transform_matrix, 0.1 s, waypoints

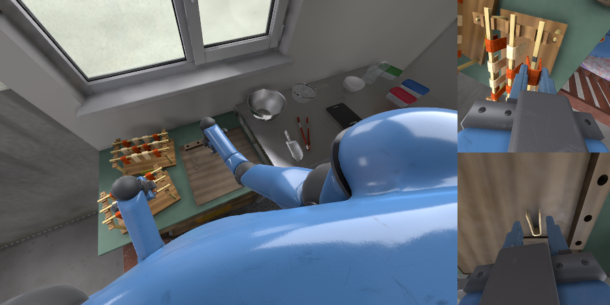R 586 -122 79, 0 0 -100, 98 19 0, 42. L 403 219 204, 26 5 -96, -94 -19 -27, 22. Base. Camera 93 -26 877, 47 -19 -86, -38 -92 0
right matrix: -0.190 0.982 0.001 0.586 0.982 0.190 -0.004 -0.122 -0.004 0.000 -1.000 0.079; gripper: 0.042
left matrix: 0.198 -0.945 0.262 0.403 -0.980 -0.190 0.054 0.219 -0.001 -0.268 -0.964 0.204; gripper: 0.022
base: 0.000 0.000 0.000

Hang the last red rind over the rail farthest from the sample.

right matrix: -0.187 0.982 0.002 0.585 0.982 0.187 0.003 -0.122 0.003 0.003 -1.000 0.079
left matrix: 0.175 -0.972 0.160 0.412 -0.985 -0.173 0.024 0.218 0.004 -0.162 -0.987 0.178; gripper: 0.021
